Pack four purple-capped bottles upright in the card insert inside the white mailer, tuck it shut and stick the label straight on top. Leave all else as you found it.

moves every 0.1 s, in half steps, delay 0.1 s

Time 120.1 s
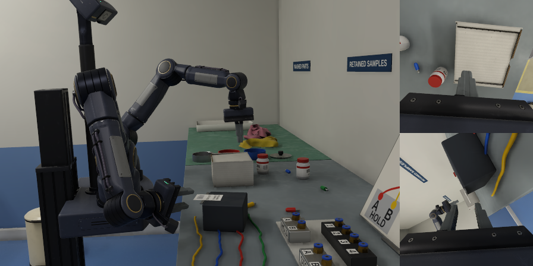C508 R490583516559517579463593508034e435507506 L536568638504600500400504498000e468499679

R527508543
R525502539
R515498524
hold
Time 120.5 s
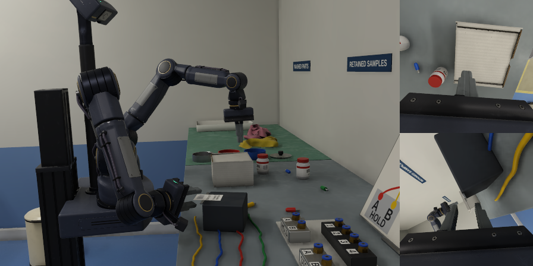C508 R496585524559517579463593508034e437506506 L536568638504600500400504498000e468499679

hold
R498498502500500500466
R498498502
hold
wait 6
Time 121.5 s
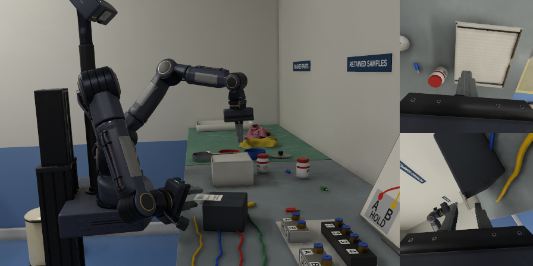C508 R496585524559517579463593508029e437506507 L536568638504600500400504498000e468499679

hold
hold
hold
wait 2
R494480503
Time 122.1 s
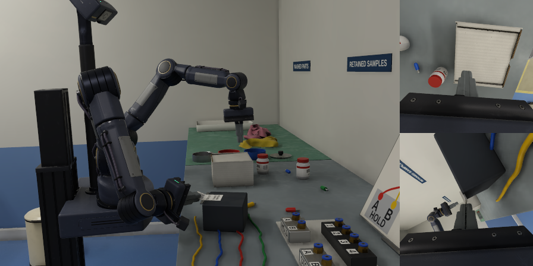C508 R496585524559517579463593508000e437506507 L536568638504600500400504498000e468499679

R492460503
R488444503
R491438507
R499434526
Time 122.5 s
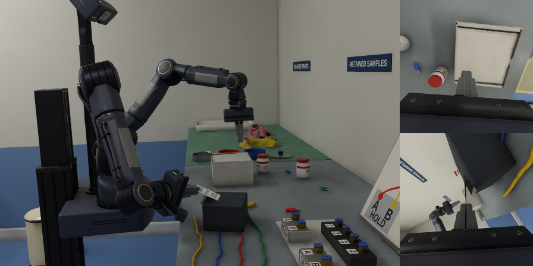C508 R495580524559517579463593508000e436501511 L536568638504600500400504498000e468499679

R509434555500496498500
R518456584500494498500
R522482604502492500500
R525498612502492500500
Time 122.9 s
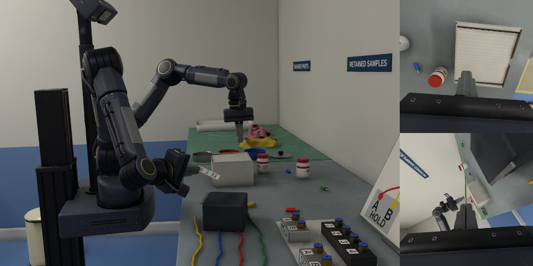C508 R497567534558517580463593506000e437492524 L536568638504600500400504498000e468499679

R527500614500492500500
R527498612500494500500
R527498612500494500500
R527498614500492500500
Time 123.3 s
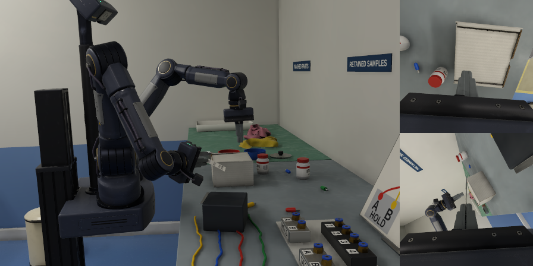C508 R503567557553517583463593505000e438489529 L536568638504600500400504498000e468499679

R525500612498492498500e507504491
R525500612498494498500
R527498610500494500500
R527498610500492500500
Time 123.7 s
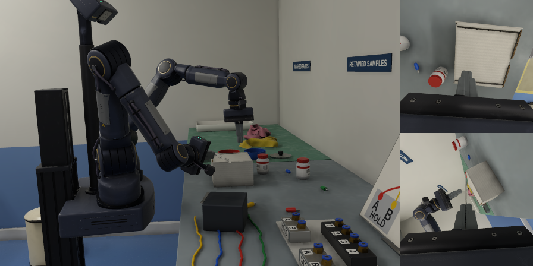C508 R509567581549517586463593503000e440490528 L536568638504600500400504498000e468499679

R529498609500492500500
R529498611500494500500
R529498613500494500500
R527500612500494498500
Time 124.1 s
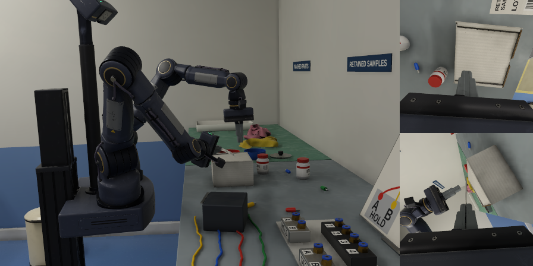C508 R515567603544517588463593501000e450496522 L536568638504600500400504498000e468499679

R524504606500494498500
R519510590500496500500
R512514571
R504512538
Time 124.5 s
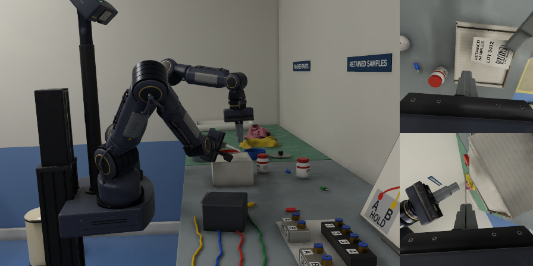C508 R520568624540516590463593500000e469505520 L536569638504600500400504498000e468499679

R501504512
Re504508496
hold
hold
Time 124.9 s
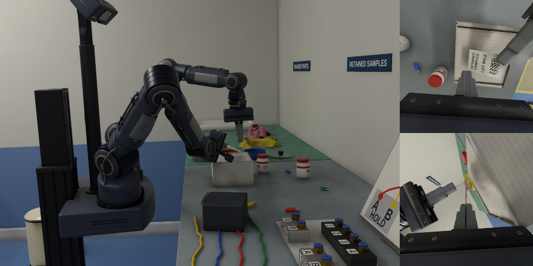C508 R521569629540517590463593500000e475508522 L536568638504600500400504498000e468499679

R498514502
R496528502 L496502498
R496532502 L488522487
R496526500 L481544476
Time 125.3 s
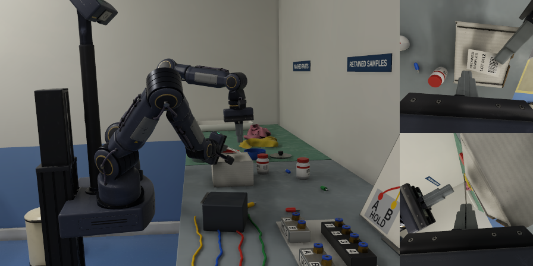C508 R521572629540517590463593500000e477510522 L536569638504600500400504498000e468499679

R496522500 L479552474
R496520500 L481548478
R496512500 L489538489
R496504500498502500514 L494532497
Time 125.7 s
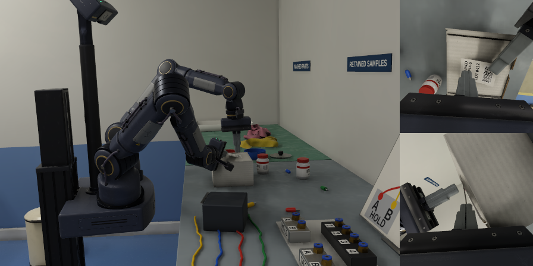C508 R521577629540516590463593500000e481514522 L533578633504600500400504498000e469499677

R498496502 L498516500
R500492502500500500500
L498508500
hold
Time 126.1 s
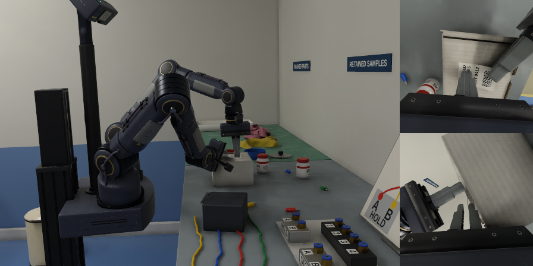C508 R521578629541517590463593499010e481513523 L533582632504600500400504498000e470500677

L498506500500502500500
hold
hold
hold
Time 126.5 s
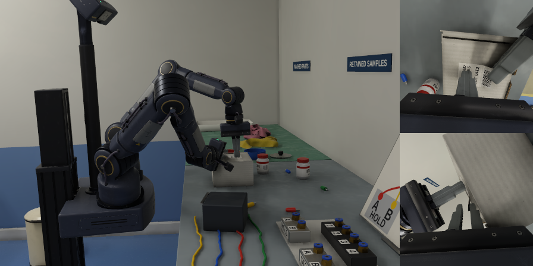C508 R521577629541517590463593500014e481513522 L533582632504600500400504498000e470500677

R492496483
R484494466
R482484452e448482470
R486474449500500500540e434474473
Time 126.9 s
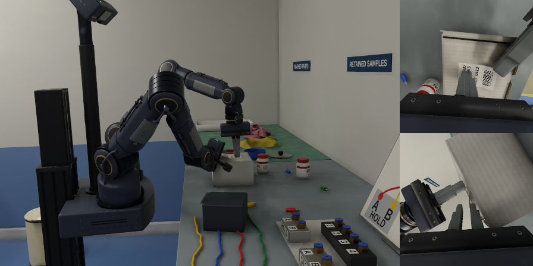C508 R519576625541517590462593500014e478512520 L533582632504600500400504498000e470500677

R500456436500500500540e412454486
R513440422500500500540e400438506 L496504500
R526436416500500498540e410438523 L494494501
R535440419500500500527 L488482501
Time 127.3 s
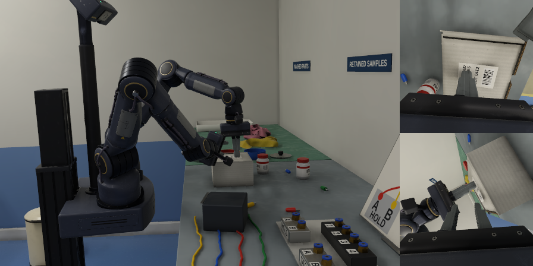C508 R520567610541517590463593499040e460503518 L533582632504600500400504498000e470500677

R534450434 L474484501
R526462451 L460496501
R515478472 L466512500
L484520500
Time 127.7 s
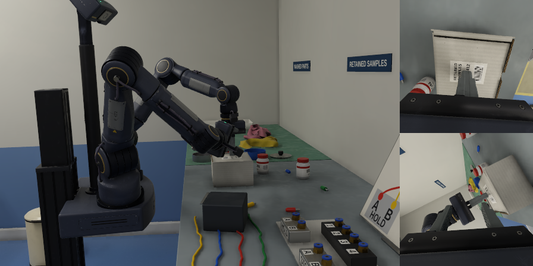C508 R527558597541517590462593499060e449494523 L527580632504600500400504498000e466498678

R500498500 L494516501
hold
L494494503
L490484501
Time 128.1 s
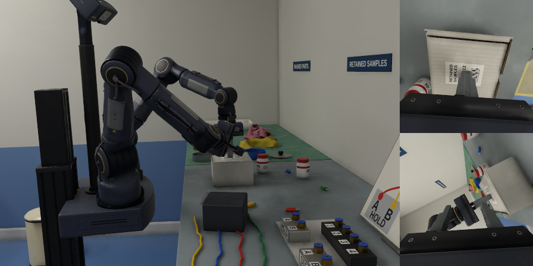C508 R527557596541517590462593500060e449494523 L526582632504600500400504499000e466497679

L476482501
L462494500
L466512500
L484522500
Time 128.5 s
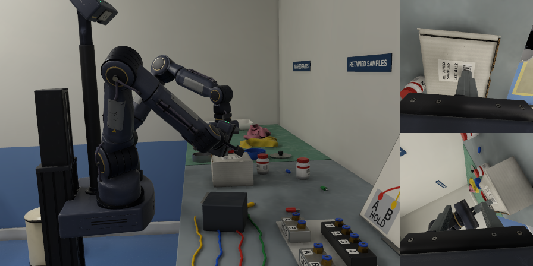C508 R527557596541517590463593500060e449494523 L521580632504600500400504498000e463495680

L494518501
hold
hold
L498478504
L497450510500500502540
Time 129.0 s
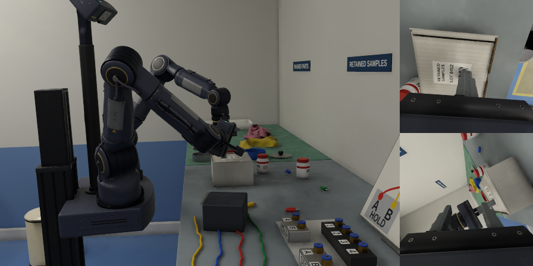C508 R527557596541517590463593500060e449494523 L520582632505600500400505499000e462495680

L492428537500500500540
L486428568500500500540
L482432589500498500540
L483442595500500500540
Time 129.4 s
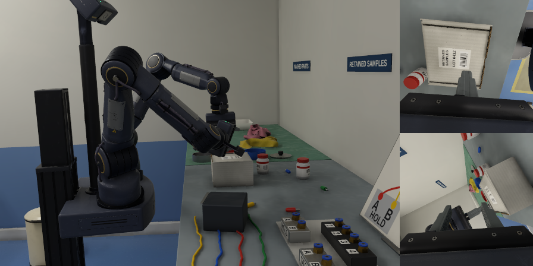C508 R527557596541517590463593500060e449494523 L519570639504600500400504499002e455491684

L483454582500500500540
L487466564500500500529
L492482535
hold
